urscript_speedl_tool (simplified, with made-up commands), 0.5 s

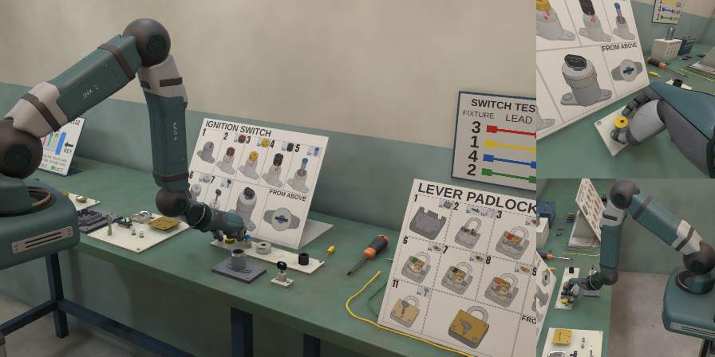R -104 627 1390, 2 79 62, 100 0 -4, 19, tips 15 23 125, 15 71 125, 7 43 74. Camera 650, 0 32 95, 100 1 0

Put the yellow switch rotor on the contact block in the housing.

speedl(in_tool([-0.001, 0.001, -0.001, 0.00, 0.00, 0.01]), a=5)
rq_move(234)
set_thumb([-0.002, 0.011, 0.000])
set_index([0.000, -0.009, 0.000])
set_middle([0.000, 0.000, 0.000])
